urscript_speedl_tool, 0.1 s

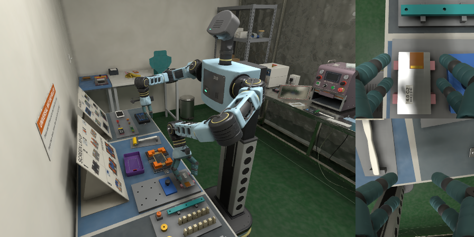R -199 563 1174, 9 100 2, -26 0 97, 42, tips 19 -29 131, 19 29 131, -19 29 131, -19 -29 131. L 33 643 701, 20 85 -49, -92 0 -38, 61, tips 19 39 131, 19 -38 131, -19 -38 131, -19 39 131. Base. Camera 708, 0 45 89, 100 1 0

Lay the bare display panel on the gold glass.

speedl(in_tool([0.000, 0.000, 0.000, 0.00, 0.00, 0.00]), a=5) # right
rq_move(159) # right
set_thumb([0.000, 0.000, 0.000]) # right
set_index([0.000, 0.000, 0.000]) # right
set_middle([0.000, 0.000, 0.000]) # right
set_ring([0.000, 0.000, 0.000]) # right
speedl(in_tool([-0.024, -0.004, 0.034, 0.00, 0.00, 0.00]), a=5) # left
rq_move(115) # left
set_thumb([0.000, 0.000, 0.000]) # left
set_index([0.000, 0.000, 0.000]) # left
set_middle([0.000, 0.000, 0.000]) # left
set_ring([0.000, 0.000, 0.000]) # left
set_base([0.000, 0.000, 0.00])
